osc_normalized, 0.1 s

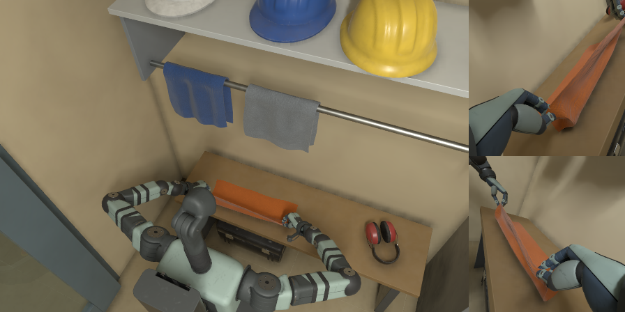R 493 -131 528, -5 48 -88, 81 53 24, 0, tips 16 38 102, 19 45 106, 7 43 104, -10 38 102. L 491 274 527, 7 -27 -96, -94 31 -16, 0, tips 16 -41 101, 18 -47 105, 7 -44 104, -10 -41 102. Camera -287 -379 2149, 51 31 -80, 43 -90 -8

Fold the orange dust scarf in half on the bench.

[0.054, 0.004, 0.038, -0.011, 0.032, -0.002, 1.00, 0.000, 0.000, 0.000, 0.000, 0.000, 0.000, 0.000, 0.000, 0.000, 0.000, 0.000, 0.000, 0.047, 0.006, 0.040, 0.003, 0.047, 0.000, 1.00, 0.000, 0.000, 0.000, 0.000, 0.000, 0.000, 0.000, 0.000, 0.000, 0.000, 0.000, 0.000]
